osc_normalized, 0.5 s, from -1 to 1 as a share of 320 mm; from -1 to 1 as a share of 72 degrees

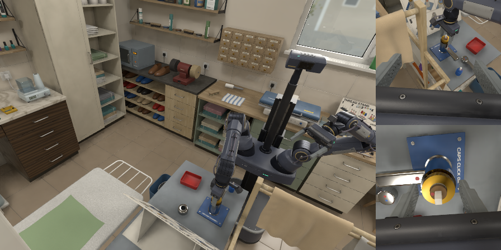R 628 -122 113, 0 0 -100, 100 -1 0, 61. L 392 140 428, 65 -54 -53, -64 -77 0, 110. Base. Camera 1275 -1 993, -73 -37 -58, -51 86 9

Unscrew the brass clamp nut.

[0.001, 0.000, 0.001, 0.001, 0.002, -0.003, 0.30, 0.000, 0.000, 0.000, 0.000, 0.000, 0.000, -1.00, 0.000, 0.000, 0.000]
